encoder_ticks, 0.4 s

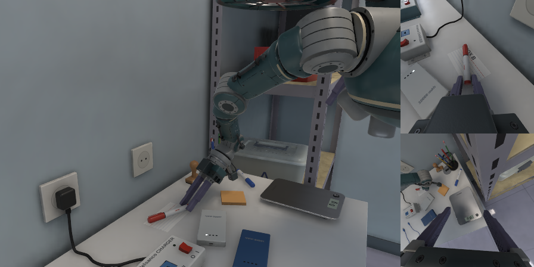R joints 75 36 -61 119 -98 89 59, 326 -38 293, 18 38 -90, 37 -88 -30, 80. L joints 62 32 -118 53 -109 82 -23, 269 410 17, -36 61 -71, 87 50 0, 22. Torso joints 592. Camera -449 452 434, 96 -10 -28, -10 -99 2
2903,2456,1357,3405,938,3063,2718,80,2754,2416,705,2650,811,2978,1783,22,592

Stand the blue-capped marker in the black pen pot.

2903,2456,1358,3405,939,3063,2718,80,2755,2419,705,2654,810,2975,1784,33,592
